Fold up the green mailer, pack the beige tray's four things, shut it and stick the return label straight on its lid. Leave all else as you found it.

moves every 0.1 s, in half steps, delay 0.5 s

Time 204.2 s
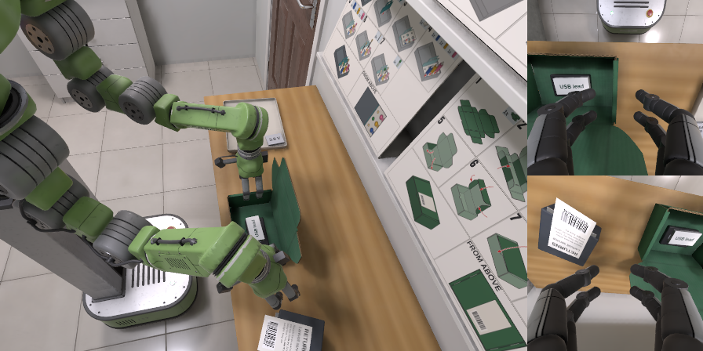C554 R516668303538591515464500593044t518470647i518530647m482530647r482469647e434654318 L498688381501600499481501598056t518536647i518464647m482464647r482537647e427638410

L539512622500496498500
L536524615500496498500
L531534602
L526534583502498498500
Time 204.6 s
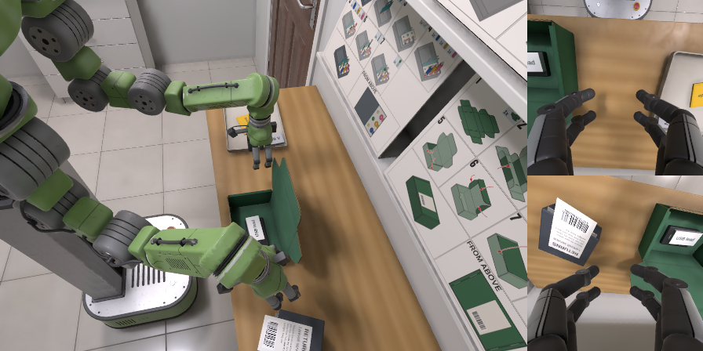C554 R516668302538591515464500593044t518470647i518530647m482530647r482469647e434654318 L504687404500600499478501598058t518537647i518463647m482463646r482537647e430639421

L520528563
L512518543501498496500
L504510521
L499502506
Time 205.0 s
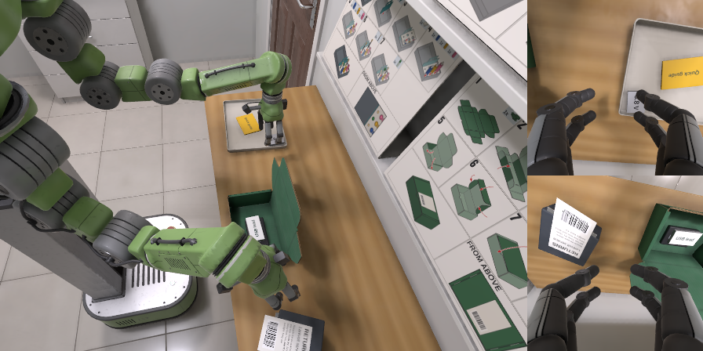C554 R516668302538591514464500593044t518470647i518530647m482530647r482469647e434654318 L514690434500600499475501597058t518537647i518463647m482463646r482537647e438638431

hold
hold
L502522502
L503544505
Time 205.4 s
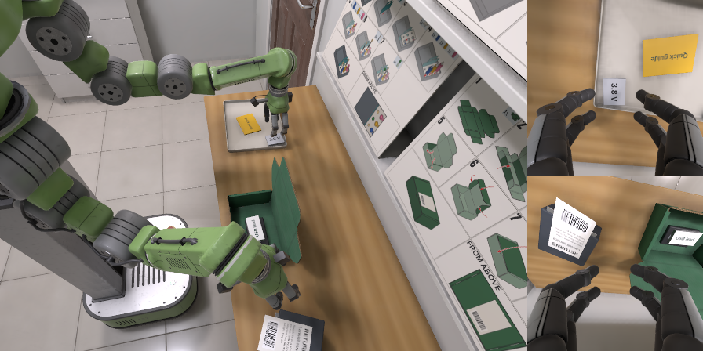C554 R516668303538592514464500593044t518470647i518530647m482530647r482469647e434654318 L519696448500600499474501597058t518537647i518463647m482463646r482537647e443639437

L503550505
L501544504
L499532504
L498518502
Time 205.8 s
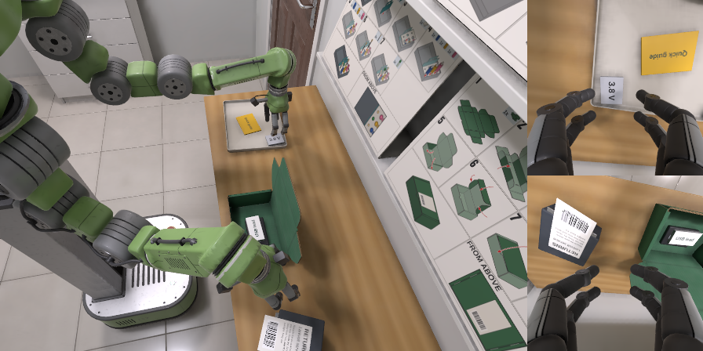C554 R516668302538591514464500593044t518470647i518530647m482530647r482469647e434654318 L519696449501600499474501597058t518537647i518463647m482463646r482537647e442640437

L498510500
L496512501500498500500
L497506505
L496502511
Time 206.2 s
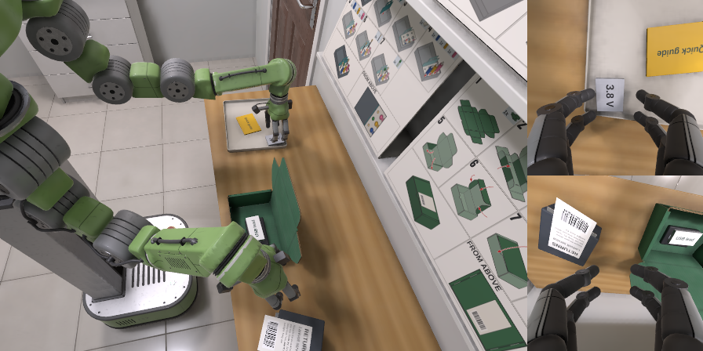C554 R516668303538592514464500593044t518470647i518530647m482530647r482469647e434654318 L520706449500600499474501597058t518537647i518463647m482463646r482537647e444644438

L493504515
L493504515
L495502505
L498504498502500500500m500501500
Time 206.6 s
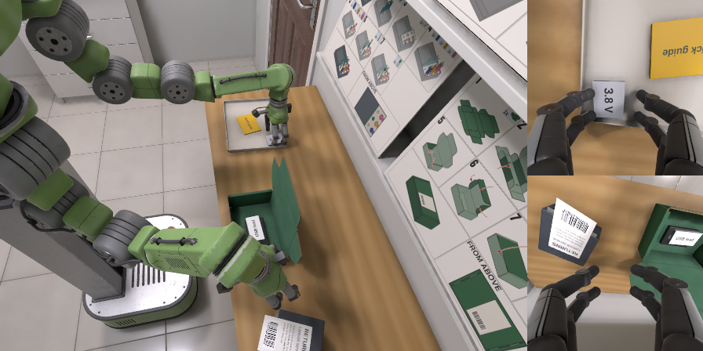C554 R516668302538591514464500593044t518470647i518530647m482530647r482469647e434654318 L520710449501600499474501596058t518537647i518463647m482463646r482537647e444645438

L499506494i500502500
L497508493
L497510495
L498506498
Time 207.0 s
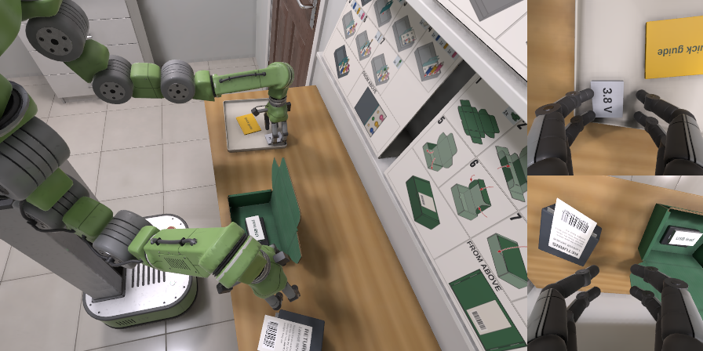C554 R516668302538591514464500593044t518470647i518530647m482530647r482469647e434654318 L520710451501600499473501596059t518537647i518462647m482462646r482537647e443645439

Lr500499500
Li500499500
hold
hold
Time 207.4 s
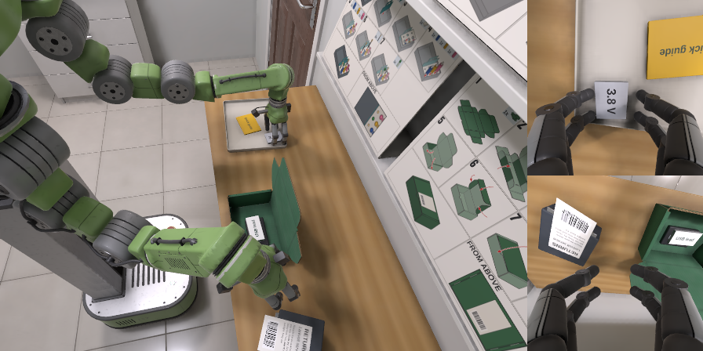C554 R516668302538591514464500593044t518470647i518530647m482530647r482469647e434654318 L520711451500600499473501596058t518537647i518463647m482463646r482537647e443645439

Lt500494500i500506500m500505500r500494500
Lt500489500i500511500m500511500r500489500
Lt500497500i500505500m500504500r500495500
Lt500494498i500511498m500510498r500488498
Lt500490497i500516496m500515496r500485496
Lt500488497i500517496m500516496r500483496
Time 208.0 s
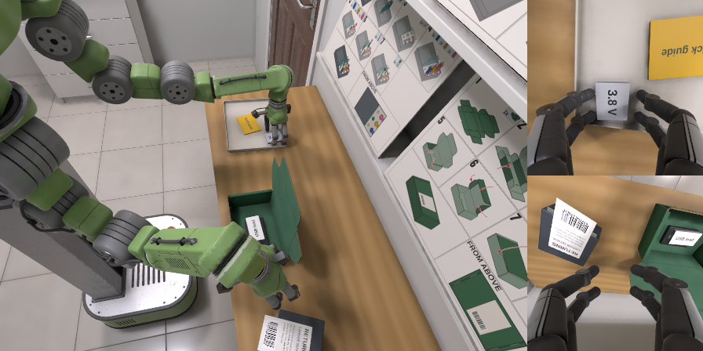C554 R516668303538591514464500593044t518470647i518530647m482530647r482469647e434654318 L520711451501600500473500596058t518537647i518463646m482463646r482538647e443646438

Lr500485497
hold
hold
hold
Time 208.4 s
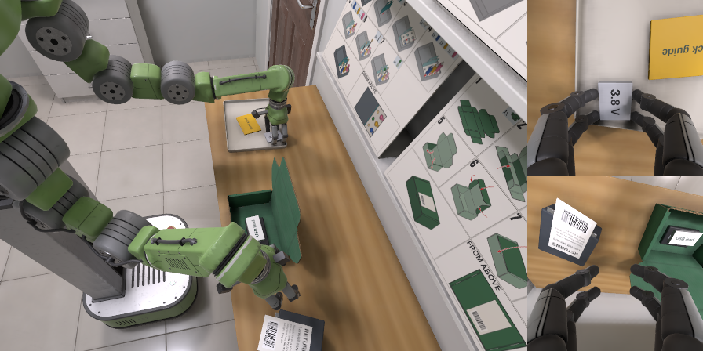C554 R516668302538591514464500593044t518470647i518530647m482530647r482469647e434654318 L520711451501600500473500596046t518531646i518469646m482470646r482532646e443646438

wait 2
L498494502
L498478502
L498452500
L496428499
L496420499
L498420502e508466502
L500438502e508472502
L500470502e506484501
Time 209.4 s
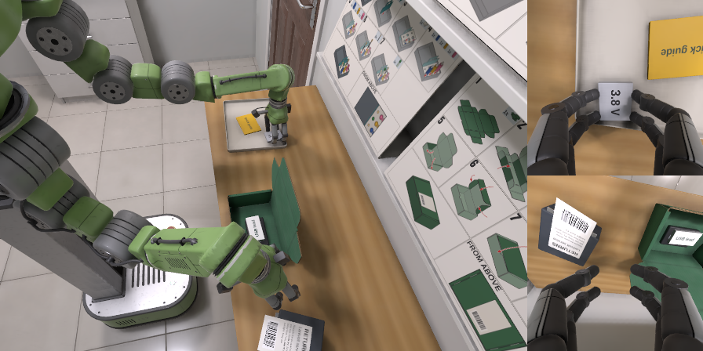C554 R516668303538592514464500593044t518470647i518530647m482530647r482469647e434654318 L520711451500600500473500596043t518530646i518471646m482471646r482530646e443645438

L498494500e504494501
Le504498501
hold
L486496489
